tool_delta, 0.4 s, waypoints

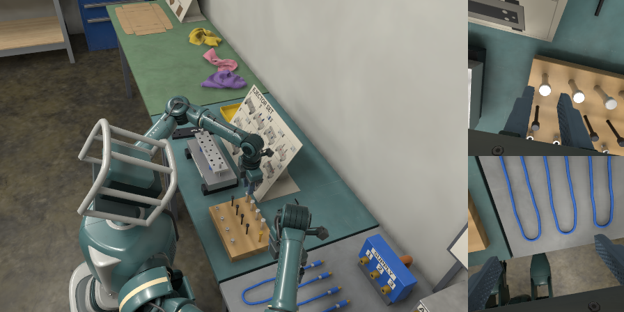R 173 893 532, 0 100 0, 40 0 -92, 110. L 101 1023 927, 1 100 0, 39 0 -92, 29. Base. Camera 1140, 3 68 73, 100 -5 0

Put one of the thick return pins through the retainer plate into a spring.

L500498522500500501500 B500500500
